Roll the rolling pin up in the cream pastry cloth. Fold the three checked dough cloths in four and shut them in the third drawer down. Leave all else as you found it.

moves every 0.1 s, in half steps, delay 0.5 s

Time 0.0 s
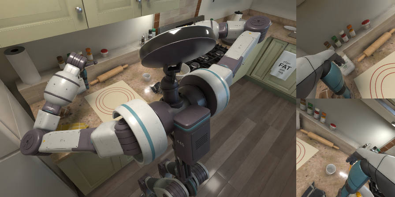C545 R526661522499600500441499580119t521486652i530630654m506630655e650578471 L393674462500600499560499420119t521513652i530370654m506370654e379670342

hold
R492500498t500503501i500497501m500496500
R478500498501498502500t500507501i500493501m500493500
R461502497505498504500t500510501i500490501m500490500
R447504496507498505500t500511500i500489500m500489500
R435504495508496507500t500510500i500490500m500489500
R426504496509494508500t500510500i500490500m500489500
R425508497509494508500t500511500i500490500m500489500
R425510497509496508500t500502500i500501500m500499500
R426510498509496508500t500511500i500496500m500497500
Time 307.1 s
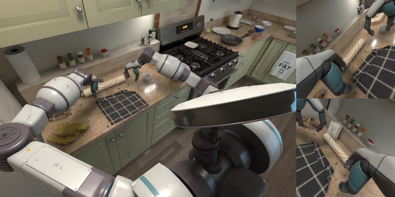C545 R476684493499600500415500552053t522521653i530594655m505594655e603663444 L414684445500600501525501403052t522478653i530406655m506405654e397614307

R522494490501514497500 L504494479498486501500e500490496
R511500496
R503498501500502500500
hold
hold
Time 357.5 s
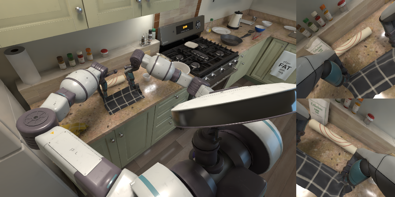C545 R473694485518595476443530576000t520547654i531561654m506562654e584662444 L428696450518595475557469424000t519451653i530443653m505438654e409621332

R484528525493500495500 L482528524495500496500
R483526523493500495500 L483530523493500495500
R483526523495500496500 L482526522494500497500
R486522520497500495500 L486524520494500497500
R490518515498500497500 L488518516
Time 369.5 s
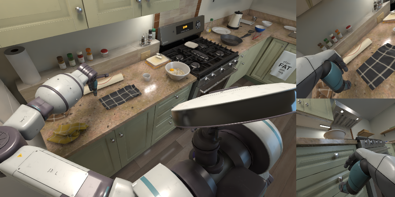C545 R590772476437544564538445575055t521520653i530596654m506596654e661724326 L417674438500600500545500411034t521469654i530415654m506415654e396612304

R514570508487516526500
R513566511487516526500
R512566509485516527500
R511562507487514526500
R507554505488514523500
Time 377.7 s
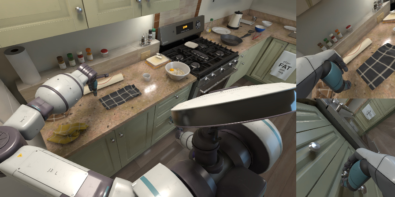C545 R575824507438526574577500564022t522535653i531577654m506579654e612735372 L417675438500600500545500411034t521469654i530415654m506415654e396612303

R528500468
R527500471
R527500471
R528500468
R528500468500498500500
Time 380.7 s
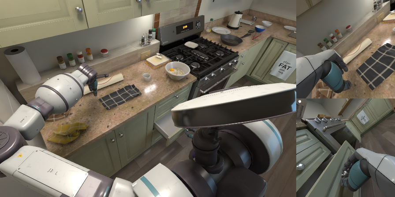C545 R609824467439525575577500563022t522536652i531577654m506579654e644733335 L417675438500600500545500411034t521469654i530415654m506415654e396612304

R509500488
R510500485
R510500485
R509500488
R509500488
R509500488
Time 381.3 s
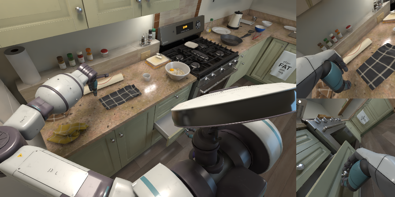C545 R609824466439525575577500564022t522536652i531577654m506579654e645733334 L417675438500600500545500411034t521469654i530415654m506415654e396612304

R510500485
R510500485
R510500485
R509500488
R509500488
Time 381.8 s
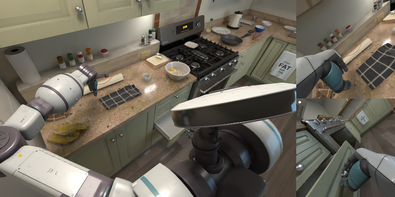C545 R611824464439525575577500564022t522536652i531577654m506579654e647732333 L417675438500600500545500411034t521469654i530415654m506415654e396612304

R509500488
R508500486
R508500486
R510500485
R510500485
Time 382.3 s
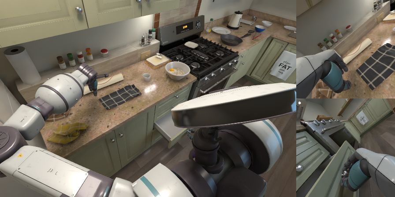C545 R614824462439525575577500563022t522536652i531577654m506579654e648732331 L417675438500600500545500411034t521469654i530415654m506415654e396612304

R510500485
R509500488
R509500488
R509500488
R510500485
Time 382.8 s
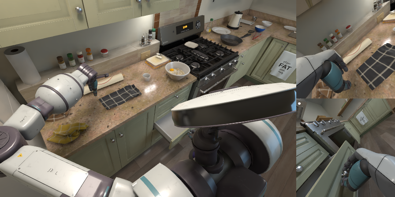C545 R615824459439525575577500563022t522536652i531577654m506579654e650731330 L417675438500600500545500411034t521469654i530415654m506415654e396612304

R510500485
R510500485
R508500486
R509500488
R509500488
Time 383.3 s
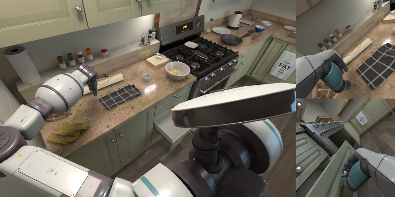C545 R617824457439525575577500563022t522536652i531577654m506579654e651730328 L417675438500600500545500411034t521469654i530415654m506415654e396612304

R508500486
R510500485
R510500485
R510500485
R509500488
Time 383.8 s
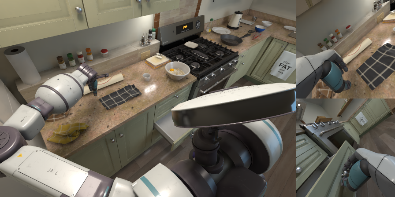C545 R620824454439525575577500563022t522536652i531577654m506579654e653729326 L417675438500600500545500411034t521469654i530415654m506415654e396612304

R509500488
R509500488
R508500486
R508500486
R510500485
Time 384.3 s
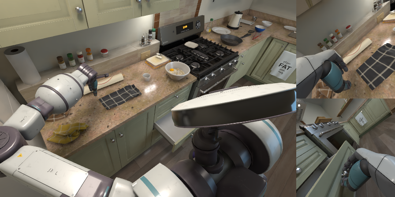C545 R622824452439525575577500563022t522536652i531577654m506579654e654728325 L417675438500600500545500411034t521469654i530415654m506415654e396612304

R510500485
R510500485
R509500488
R509500488
R509500488
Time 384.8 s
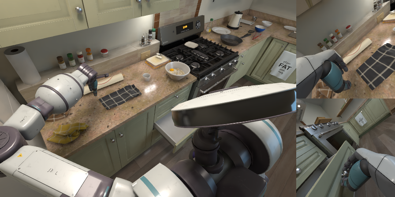C545 R623824450439525575577500563022t522536652i531577654m506579654e655728324 L417675438500600500545500411034t521469654i530415654m506415654e396612304

R510500485
R510500485
R511500487
R509500488
R509500488
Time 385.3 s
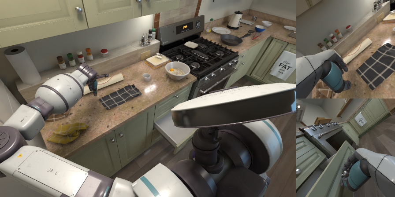C545 R625824448439525575577500563022t522536652i531577654m506579654e657727322 L417675438500600500545500411034t521469654i530415654m506415654e396612304

R510500485
R510500485
R510500485
R509500488
R509500488
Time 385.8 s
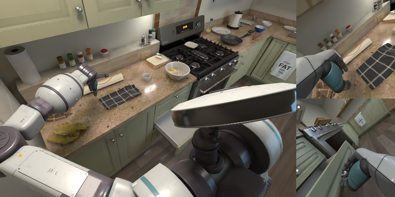C545 R628824445439525575577500563022t522536652i531577654m506579654e658726321 L417675438500600500545500411034t521469654i530415654m506415654e396612304

R509500488
R510500485
R510500485
R510500485
R511500487
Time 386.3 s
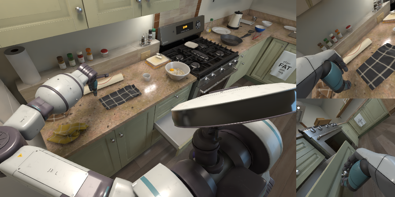C545 R630824443439525575577500563022t522536652i531577654m506579654e660725320 L417675438500600500545500411034t521469654i530415654m506415654e396612304

R511500487
R509500488
R507500489
hold
hold
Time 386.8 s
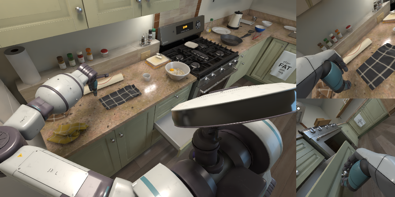C545 R631824440439525575577500563022t522536652i531577654m506579654e661724318 L417675438500600500545500411034t521469654i530415654m506415654e396612304

hold
R500500500500500500500
hold
hold
hold
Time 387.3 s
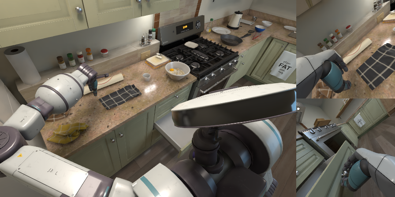C545 R633824439439525575577500563022t522536652i531577654m506579654e662723318 L417675438500600500545500411034t521469654i530415654m506415654e396612304

Rt502524493i499485495m500492497
Rt501508498i499495498m500497499
Rt500499500i500501500m500501500
hold
Ri500501500m500501500
Rt500500499i500501500m500501500
Rt500498500i500503500m500503500
Rt500494500i500509500m501507500
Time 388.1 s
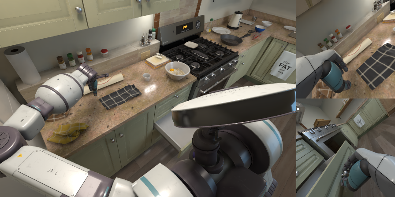C545 R633824439439525575578500563023t522535653i531578654m505579654e661723317 L417675438500600500545500411034t521469654i530415654m506415654e396612304

Rt499490501i499514500m501511500
Rt499491501i498517500m500510500
Ri499508500m500506500
Rt500498500i500501500
hold
hold
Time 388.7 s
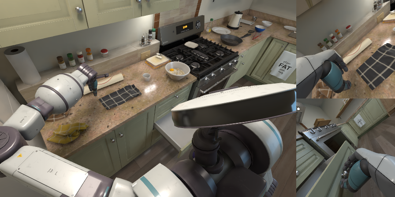C545 R633824438439525575577500563038t522528653i531587654m506587654e662723317 L417675438500600500545500411034t521469654i530415654m506415654e396612304

hold
hold
hold
hold
hold
hold
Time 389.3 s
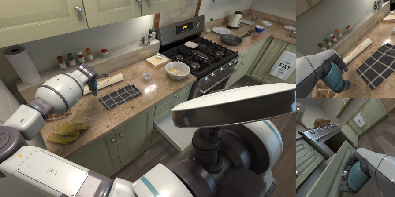C545 R633824439439525575577500563050t521523653i530593654m506593655e662723318 L417675438500600500545500411034t521469654i530415654m506415654e396612304

R512496484500498500500
R524492470
R534486458499498498500
R533476456499496498500
R526458465503492489500
R512438477507488480500
R503418485510484476500
R501404486511482475500
R495398487510482473500
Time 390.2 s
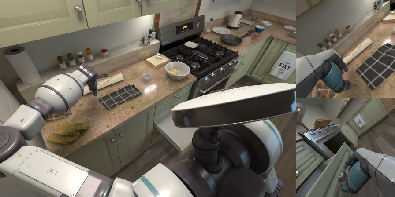C545 R639821431438527573576500565050t521523653i530593654m506593655e667718312 L417675438500600500545500411034t521469654i530415654m506415654e396612304

R490398487510484473500
R490408490511484475500e545436474
R487420493511482475500e541444488
R483430503511482475500e534452495
R478438506510482473500
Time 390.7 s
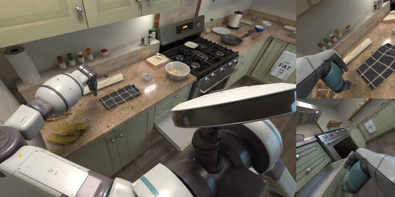C545 R640800426435536567565480573050t521523653i530593654m506593655e680704302 L417675438500600500545500411034t521469654i530415654m506415654e396612304

R473442513510482473500
R469448515510482473500
R464446522511482475500
R461448524510482473500
R458450528510484473500
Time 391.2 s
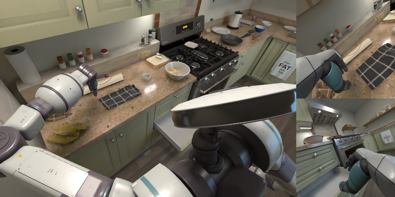C545 R637781425436545562549461578050t521523653i530593654m506593655e688692297 L417675438500600500545500411034t521469654i530415654m506415654e396612304

R457452526510484473500
R457450526510482473500
R456448527510482473500
R457446526509482474500
R456446525509482474500
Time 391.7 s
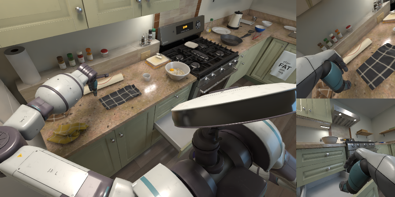C545 R627767431440557556522444580050t521523653i530593654m506593655e692685298 L417675438500600500545500411034t521469654i530415654m506415654e396612304

R456444525506480474500
R456442527506480474500
R454442528506478474500
R451442528504478475500
R450440529504480475500
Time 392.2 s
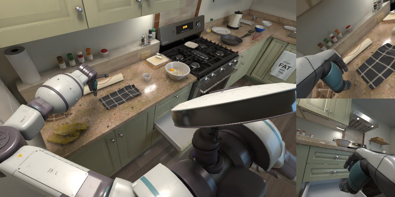C545 R616753437446567552494436576050t521523653i530593654m506593655e695683302 L417675438500600500545500411034t521469654i530415654m506415654e396612304

R448442530505480476500
R452444529505480476500
R457452526504482479500
R466462521505486484500
R474472515503490489500
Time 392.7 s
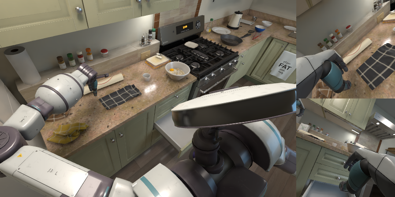C545 R605739444455577546465438570050t521523653i530593654m506593655e700678314 L417675438500600500545500411034t521469654i530415654m506415654e396612304

R486484508502496495500
hold
R501500497500500500500
hold
R498498501t500498500i500501500m500502500 Lt500502500i500498500m500498500
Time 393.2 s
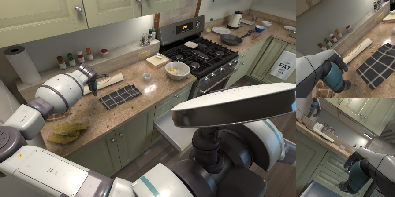C545 R595728450462582543447442562050t521523653i530593654m506593655e704673328 L417675438500600500545500411034t521469654i530415654m506415654e396612304

R489492501502498503500 Lt500505500i500495500m500495500
R478484501505496504500 L500500500500502500500t500509500i500492500m500492500
R463476500507496508500 L500500500500506500500t500508499i500492500m500492500
R452466500509494511500 L498500501500508500500
R442460499511492512500 L499500503500508500500t500503500
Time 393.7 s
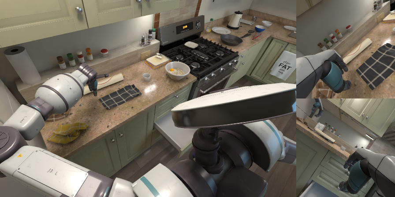C545 R594727451462582543445443561050t521523653i530594654m506594655e704673330 L417675438500600500545500411034t521469654i530414654m506414654e396612304

R438458501511490512500 L500498504500508500500
R435460502512492514500 L500500504500508500500
R433460503513492515500 L498500505500508500500
R431464504513490515500 L498500505499510498500
R431466504512490514500 L499500507499510498500
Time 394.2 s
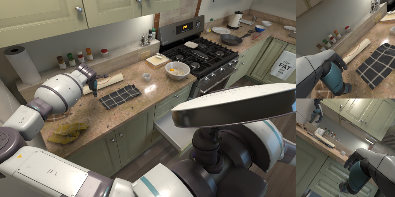C545 R584720451455576546447435555053t521521653i530594654m506595655e702678333 L417674438500600500540500409053t521478653i530405654m506405654e396612303

R432468506512490514500 L499502507500508500500
R431470507512490514500 L501502506500508500500
R428472511507488508500 L499500507500514500500
R426472512500488500500 L500500509500520500500
R423472514498488497500 L501502513500522500500
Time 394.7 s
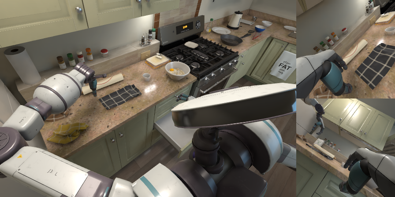C545 R567710452443566550451425544053t521521653i530594654m506595655e697686338 L416674440500600500534500406054t521479653i530405654m506405654e396613303

R419472516497486495500 L500504516500522500500
R417472520497486495500 L502504520500522500500e504508516
R418472521496486493500 L505506520500522500500e505506518
R418476521496486493500 L507508524502524499500e506510519
R418474521497486495500e452490598 L507508524502524499500
